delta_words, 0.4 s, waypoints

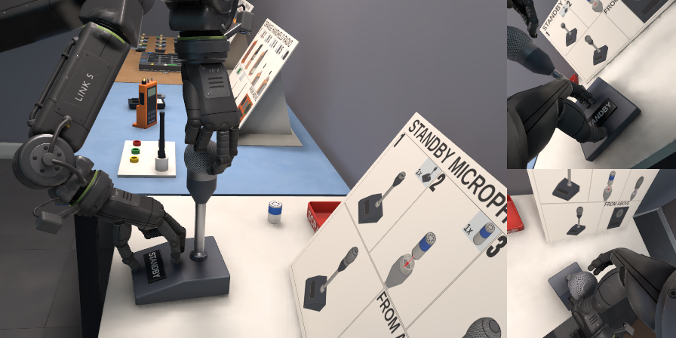R -44 239 616, -25 90 37, 51 44 -74, 55, tips 13 6 105, 20 73 106, 5 74 105, -8 34 56, -18 33 51. L -109 411 604, 26 96 8, -96 26 -12, 43, tips 13 -12 104, 19 -67 105, 5 -68 105, -8 -34 56, -18 -33 50. Base. Camera 448, 3 40 92, 100 -8 0

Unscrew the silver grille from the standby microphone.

R left 2 down 12 away 4 cw 26 open 1t500499500i500500500m500500501r500500500l501500500 L right 1 down 6 tipleft 1t500501500i501499500m500500500r500500500l500500501 B500500500
